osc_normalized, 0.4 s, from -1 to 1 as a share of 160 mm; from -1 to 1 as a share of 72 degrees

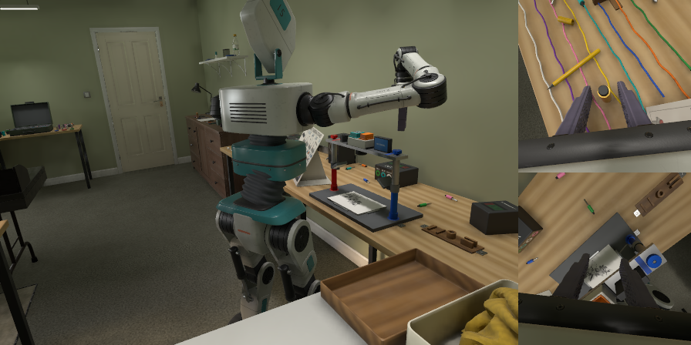R 370 -400 336, 0 0 -100, -98 -20 0, 54. L 709 472 31, 43 39 -81, 67 -75 0, 46. Base. Camera -952 -764 576, 74 61 -29, 62 -78 -7

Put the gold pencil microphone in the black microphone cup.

[0.000, 0.000, 0.000, 0.000, 0.000, 0.000, 0.16, -0.003, -0.001, -0.001, -0.007, 0.000, 0.000, 0.88, 0.000, 0.000, 0.000]
